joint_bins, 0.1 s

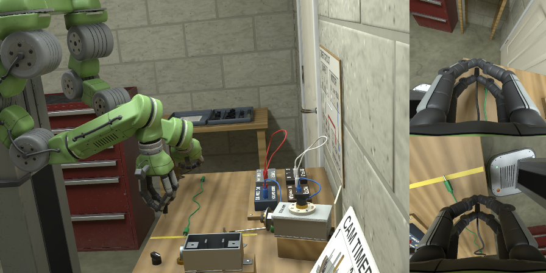R joints -2 -55 76 89 132 141 -40, 341 -164 72, 2 10 -99, -98 19 0, 0, tips 18 -5 147, 18 5 147, -18 6 147, -18 -9 147. L joints -35 -35 92 27 24 -157 -73, 364 187 71, -5 80 -59, 98 15 11, 0, tips 18 4 146, 18 -7 146, -18 -10 147, -18 6 147. Torso joints 764. Base. Camera 649 -1298 544, -15 96 -25, 99 12 -10

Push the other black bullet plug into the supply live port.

129 132 126 127 128 129 136 1 128 128 128 128 128 128 128 128 128 128 128 128 134 125 131 135 130 134 127 0 128 128 128 128 128 128 128 128 128 128 128 128 129 128 128 128
